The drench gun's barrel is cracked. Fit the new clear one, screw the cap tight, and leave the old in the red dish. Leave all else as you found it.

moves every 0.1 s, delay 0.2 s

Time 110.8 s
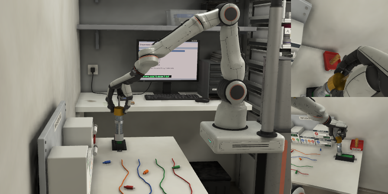C510 R469592687497600507412494547040t522538676i534599678m509599677r486560579l469559572e592480688

R502513499504500502500
R502511498503500501500
R502508499
R501505500
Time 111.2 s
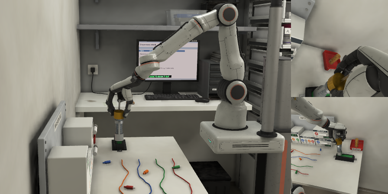C510 R469596686495599512412490547040t522538676i534599678m509599677r486561579l469559572e590481687

R501503501
R501502501
R500501503499500500500
R499500504498500499500
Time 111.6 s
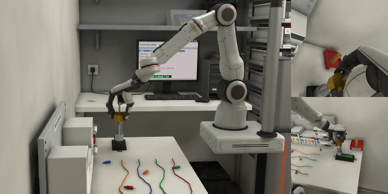C510 R470599686495599513412490547040t522538676i534599678m509599677r486561579l469559572e588481686

R499500505496500498500
R499501505493500497500
R500501505493500497500
R499501505493500498500
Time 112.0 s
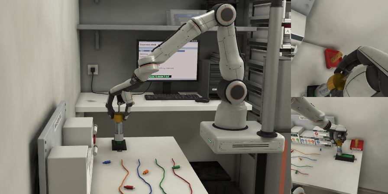C510 R469599687497600508412494547040t523538676i535599678m509599677r486561579l469559572e588481686

R500501503
R501501501
hold
R501501500500500499500
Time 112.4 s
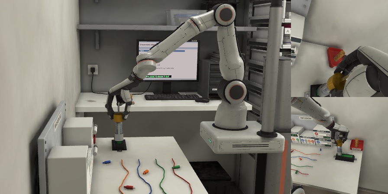C510 R469599688500600500412500547040t523538676i535599678m509598677r486561579l469559572e587481688

hold
hold
R501499500500500500500
hold
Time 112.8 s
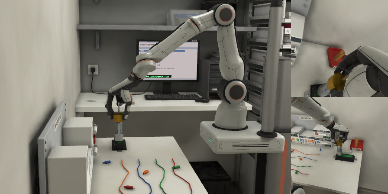C510 R469599687500600500412500547040t523538676i535599678m509599677r486561579l469559572e587481688

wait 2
R501500501500518500500
R501501501500536500500t502532489i497484496m500484494l500501500
R500501501501544500500t501526492i497488497m500488496
R500501501501547500500t501522494i497490498m500490497
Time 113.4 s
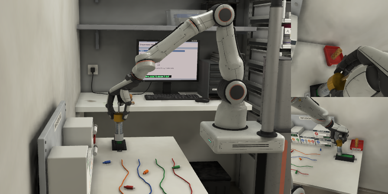C510 R469599687500600500422500562040t523538676i535599678m509598677r486561579l469559572e586481687

R499501501501548499500t501519495i498492498m500492497
R499501502501550499500t501518496m500492498
R500501502501552499500t501520495
R500501502500553499500t502525493i499490498m500490497
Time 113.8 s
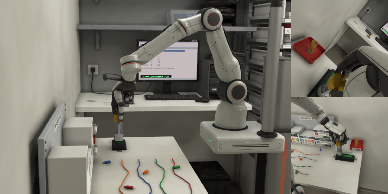C510 R469600687499600500481500598041t522536676i533599678m509598677r486561579l469560572e571486681

R500501502500553499500t502526493m500489496
R500500503500552499500t503527493i498489498
R500500502500552499500
R500500502499552499500
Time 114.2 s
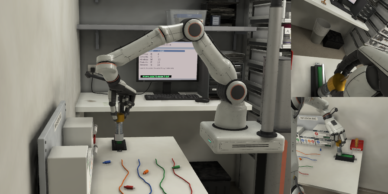C510 R468600687499600500558500582041t521536676i534598678m509598677r486561579l469560572e551498677

R500501502499551500500t503525493
R501501502499552500500t503524493i498489497
R501500502499550500500
R500500501499549500500
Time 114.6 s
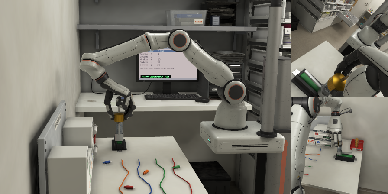C510 R468600687500600501599500517041t521537676i533599678m509599677r486561579l469560572e537510683

R501501501499545500500t502516497i499493499m500492498
R501500501499537501500t500504500i500498500m500498500
R501500500498526501500t499499500i500501500m500501500
Rt500499500i500501500m500501500
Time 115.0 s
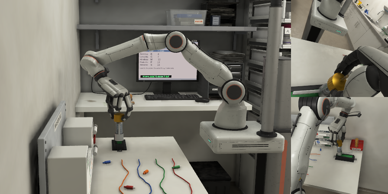C510 R468600688501600501586500449041t522537676i534600678m509599677r486561579l469560572e535512693

R501501500499495501500t500499500i500502500m500502500
R501500500499474501500t500498500i500502500m500503500
R501499500499458501500t500494500i500504500m500505500r500499502l500499502
R501499500500452500500t500494500i500503500r500497508l501496504
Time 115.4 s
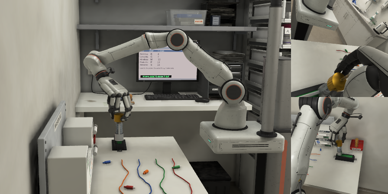C510 R468600688500600500582500443046t522534677i534602678m509601678r486561579l469560572e537510695

R502499500501449500500t500496500i500501500m500501500r500497509l501498505
R502500500501448500500t500499500r500497506l501498508
R501499500502449499500r500499506
R501498500502448499500r500501505l501499506
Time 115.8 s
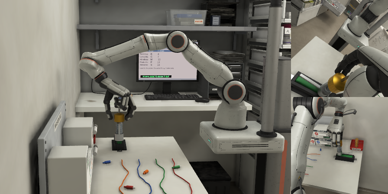C510 R468600687499600498599501513055t521528677i534605678m509605678r486557587l469557577e536511687

R502498500501449500500r500500503l501500503
R502498501501448500500r500500502l501500502
R501498501501449500500
R501498500500448500500
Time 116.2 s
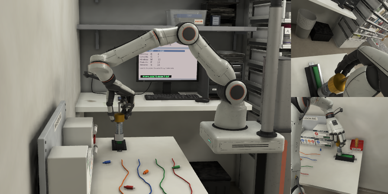C510 R469600687500600499561501579055t521528677i534605678m509605678r486557593l470556584e545502679

R502498500500449501500
R502498501500450501500
R502498500500451501500
R502498500500451501500
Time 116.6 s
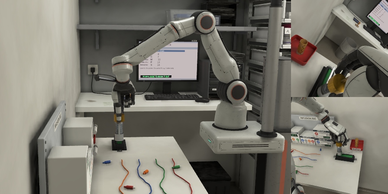C510 R469600688501600500487500599055t521528677i534605678m509605678r486557593l470556584e563490679

R503498500499453501500t500501500i500498500
R503498500499460502500t500505500i500494500m500496500
R502498501499470502500
R501498501499483501500t500505500i500494500m500495500
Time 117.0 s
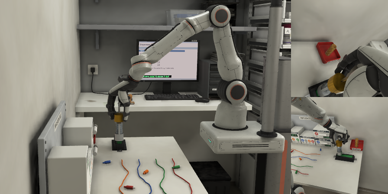C510 R469600687502600501425501566054t522529677i534603678m509604678r486557593l470556584e581483685

R500498501499494501500t500504500i500499500m500496500
Rt500501499i500498499m499500500
R501499500500500501500t501517496i499490498m499493498r500501498l500500498
Rt502531491i498483496m499486495r500500496l500500496
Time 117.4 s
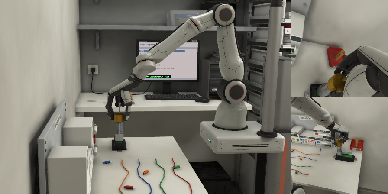C510 R469600687500600500412500547045t522533677i534600679m509600678r486557593l470556584e587481687

Rt503539487i497479494m500482493r500500496l501500496
Rt503536489m500484494r500500496l501501496
R501498501500507500500m500483494r500500496l501501496
R500499501500526500500t503534490i497481495m499484495r500501496
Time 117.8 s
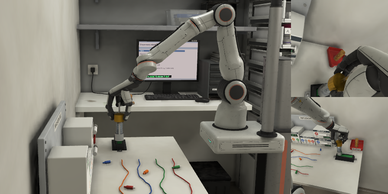C510 R469600687500600500412500548041t522536676i534598678m509598677r486557589l470556580e587481687

R499499501500541500500t504531491i498483496m499486495r500501496l500501497
R499499501501548500500t504528492i498485496m500488496r499501496l500501497
R500499501501550499500t503524494i498487497m500490497r499501496l500501497
R500499501501550499500t503522495i498488497m500491497l500501497
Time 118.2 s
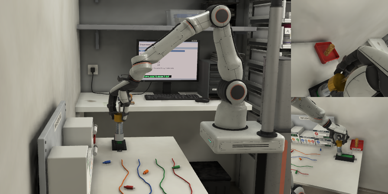C510 R469600687500600499441500580041t520535676i534597678m508598677r486558584l470558576e581482685

R500499501501552499500t503520495i498489497m500492497r500502498l500501498
R500500501501551499500t503519496
R500500501500552499500i498490498r500502499
R500499501500552499500t504521495i498489497m500491497r499502499
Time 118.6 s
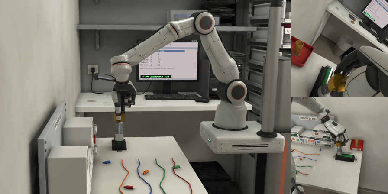C510 R469600687499600500514500599041t520535676i534597678m509598678r486559580l469559573e562490679

R500499501500552499500
R500499501500551499500
R500499501500552500500
R501499501499552500500t504523495i498487497m500490497
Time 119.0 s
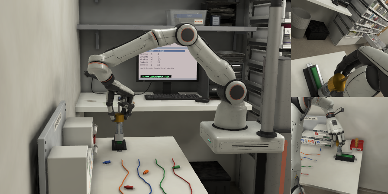C510 R468600687500600500580500560042t521535676i534597678m509598677r485561580l469559572e544503679

R501499501499552500500t504524494
R500499501499549500500
R500499501499547500500t503520495i498489497m500491497
R501498501498540501500t501508499i499495499m500496499
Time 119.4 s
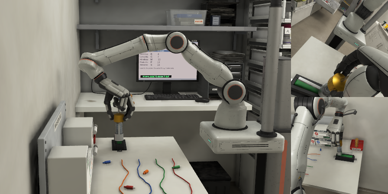C510 R468601687500600501599500486041t521535676i534598678m509598677r485561580l469559572e535512687

R501498501498532501500t500499500i500501500m500501500
R501499501499517501500t500499500
R501499501499503501500t500499500i500502500m500502500
R501499500499483501500t500498500i500502500m500502500
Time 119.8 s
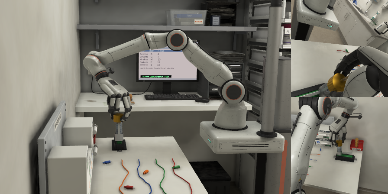C510 R468600688501600501578500437045t521533677i535599678m509599678r485561580l469559572e537510695

R501499500499464501500t500496500i500505500m500504500r500500501l500500501
R501500500499453500500t500496500i499505500m500504500r500500504l500500504
R502500500500449499500r500499506l500499505
R502500500501448499500i499501500m500501500r500497509l501497508
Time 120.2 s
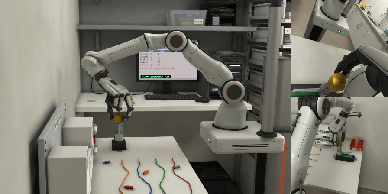C510 R468600688499600499594501467052t521530676i535603678m509603678r485561580l468559573e536511693

R502499499501448500500i500499500r500497507l501498505
R502499500501448500500r500500503
R502499501502448500500r500500503l501500502
R501499501501448500500r500500503l501500502
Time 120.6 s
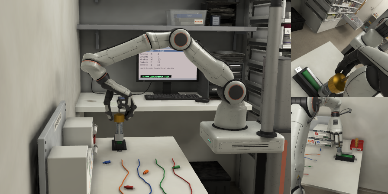C510 R468601687499600498590501543055t521529677i534605678m509605678r486558590l469557581e538509683

R501498500501449500500
R502498500501448500500r500499502l501499502
R502498500500449500500
R502499500500449501500
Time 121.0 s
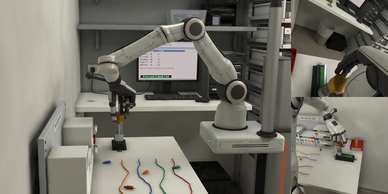C510 R468601688500600499533500595055t521529677i534604678m509605678r486558593l470556583e552497678

R502499500500450501500
R503499500500451501500
R503498500499452501500
R503498500499456501500t500504500i500495500m500496500
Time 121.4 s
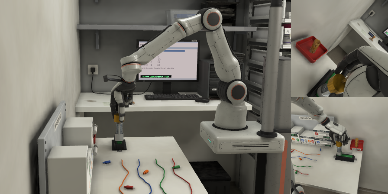C510 R468601688501600500458500591055t521529677i534604678m509605678r486557594l470555585e571486681

R502498500499466502500t500505500i500494500m500495500
R502499501499478502500i500494500m500495500
R501499501500490501500t500504500i500499500m500495500
Rt500499500i500498500m499500500
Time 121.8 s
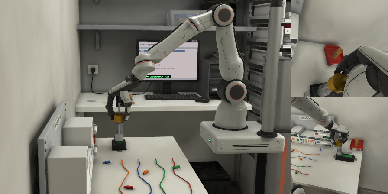C510 R469600687501600500415500552047t521532677i534600678m509601678r486557594l470555585e585481687

Rt501511497i499493498m500496498r500500498l500500499
Rt502526493i498485496m500489496r500500496l500500496
R501499500499507500500t503537489i497480495m500483494r500500496l501501496
R501499501500525500500t503537488i497480494m499483494r500500496l501501496
R500499501500541500500i497479494m499483494r500500496l501501496
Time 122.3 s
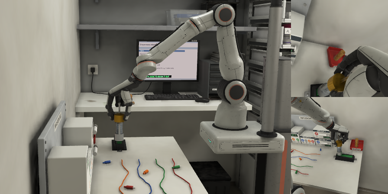C510 R469601687500600501412500548042t521535676i534598678m509598677r486557592l470555583e587481687

R499499500501548500500t504534490i498481495m499484495r500501496
R499499500501549500500t503530492i498483496m500486496r500501496l500501497
R499499501501551499500t503527492i498485496m500488496r500501496l500501497
R500499501501552499500t503523494i498487497m500490497r500501496l500501497
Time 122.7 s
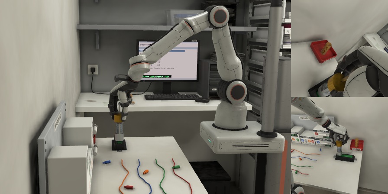C510 R469601687500600499448500586040t521536676i534597678m508597677r486557587l470557578e577484683

R500500501501551499500t502519495i498489497m500492497r500501496l500501497
R500499501500551499500t502517497i498490498m500493498
R500499501500551499500t502516497r499502498l500501498
R500499502500551499500t502517496
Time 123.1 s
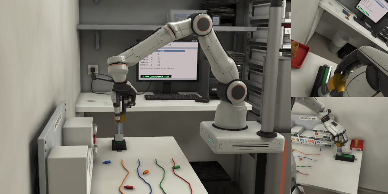C510 R469601687499600500524500597041t521535676i534597678m509597678r486558582l469558574e557494678

R500500501500552499500t502517496r499502499
R500499501499553500500t502516497i499491498m500494498r500502499
R500499502499552500500
R500499502499552500500
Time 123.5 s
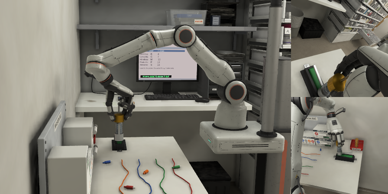C510 R468601687500600501585500552041t521535676i534598678m509597678r486560580l469559572e540507680

R500499501499549500500
R501499501499547500500t502513497i499492498m500494498
R501499501499540501500t501506499i500497499m500498499
R501499501498531501500t500499500i500501500m500501500
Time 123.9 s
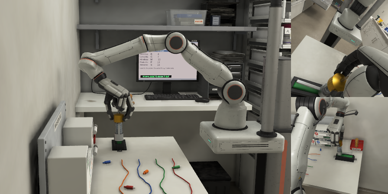C510 R468601687500600501597500477041t521535676i534598678m509598678r486561579l469559572e534513690

R501499501498517501500t500499500i500501500m500501500
R500499501499502501500t500498500i499502500m500502500
R501499500499482501500t500498500i500502500m500502500
R501499500499464501500t500496500i500505500m500504500r500500501l500500501
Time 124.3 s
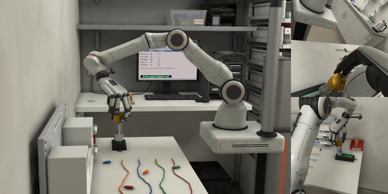C510 R468601687501600501577500436045t521533677i534599679m509599678r486561579l469559572e537509696

R501500500500454500500i500505500m500505500r500499502l500499502
R501500500500449500500i500503500m500503500r500497508l501497507
R502500500501449499500t501499500r500498505l502496507
R502499500501449499500r500498509l501498507
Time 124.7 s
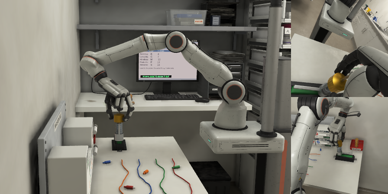C510 R468601688499600499597501477053t521530676i534604679m509604678r486561580l468559573e535512690

R502499500501447500500i500499499r500499507l501500505
R502498500501448500500r500499506l500501504
R502498500501448500500l501500503
R501499501501449500500
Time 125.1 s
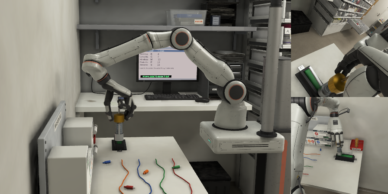C510 R468601688500600499586501552055t521529676i534605678m509605678r486558591l470555582e541506681

R502499501501448500500
R502498500500448500500
R502498500500448501500
R502498500500449501500
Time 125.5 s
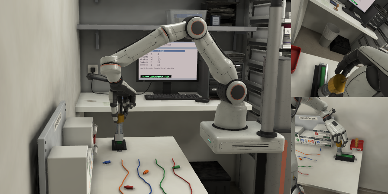C510 R468601688501600499524500597054t521529676i534604678m509605678r486557594l470555585e556494678

R503499500500451501500
R503499500499453501500
R503499500499457501500t500504500i500497500m500496500
R502498500499466502500i500496500m500495500
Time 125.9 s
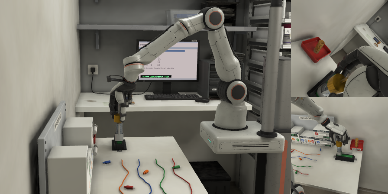C510 R469601688501600500449500586054t521529676i534604678m509605678r486557594l470555585e575484683

R501498501499478502500t500504500m500495500
R501498501500489501500t500504500i500496500m500495500
Ri500496500
Ri499499500m500498499
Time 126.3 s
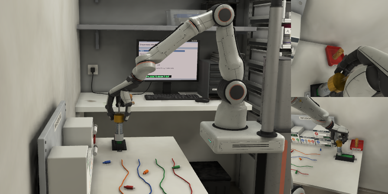C510 R469601687500600500413500550047t522533676i534601678m509600678r486557594l470555585e586481687

Rt501517496i499493498m500492497r500500497l500500498
R501500500499508500500t503532491i498486497m500485495r500500496l500500496
R500500500499526500500t503536489i498483496m500483494r500500496l501501496
R500499500500541500500i498482496m499482494r500500496l501501496
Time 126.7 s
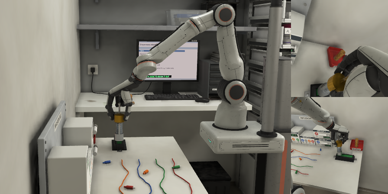C510 R469601688500600500413500548042t521535676i534599678m509598678r486557592l470555583e587481687

R499499500501548500500t503533490i498483496r500500496l501501496
R499499501501549500500t503530492i498486497m499485495r500501496
R499499501501550499500t503527493i498488497m500487496r500501496l500501497
R500499501501550499500t503523494i498490498m500489497r499501496l500501497
